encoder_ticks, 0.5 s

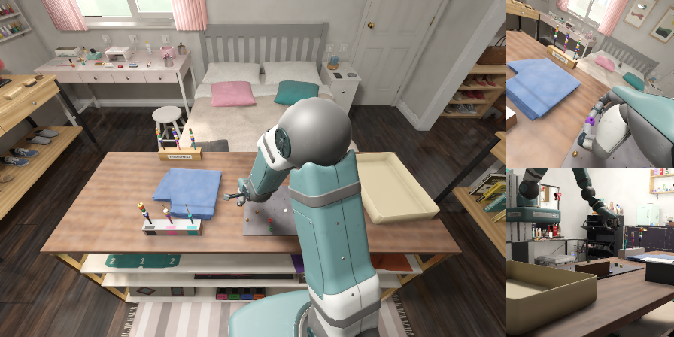R joints -14 28 130 -17 24, 509 145 986, 3 26 -97, 100 -8 0, 4, tips 18 33 106, 18 58 108, 7 46 62. Torso joints 725. Base. Head -8 47. Camera -7 162 1680, 69 -10 -72, -14 -99 0
1888,2368,3530,1852,2321,4,18,33,106,18,58,108,7,46,62,725,0,0,2048,1957,2577

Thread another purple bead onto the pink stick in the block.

1742,2376,3419,1955,2328,0,18,38,103,19,51,104,7,46,62,725,0,0,2048,1957,2578
